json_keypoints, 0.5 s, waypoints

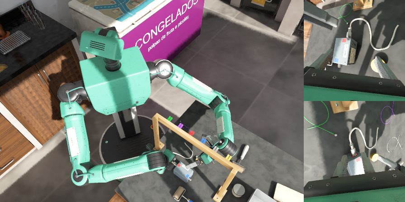R 501 135 896, -21 41 -89, -41 79 46, 35. L 534 250 879, -21 -63 -75, -43 75 -50, 107. Base. Camera 939 -44 2047, -58 15 -80, 32 94 -6
{"right": {"points": [526.7, 86.2, 1002.5, 512.8, 113.4, 883.2, 490.2, 156.8, 908.5]}, "left": {"points": [559.1, 325.0, 968.9, 506.0, 296.9, 847.1, 561.2, 202.2, 911.2]}, "base": [0.0, 0.0, 0.000]}

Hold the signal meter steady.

{"right": {"points": [529.7, 95.9, 998.4, 518.5, 116.4, 877.5, 493.4, 160.1, 899.8]}, "left": {"points": [559.0, 324.1, 969.1, 506.0, 296.1, 847.3, 561.2, 201.3, 911.3]}, "base": [0.1, -0.1, 0.000]}
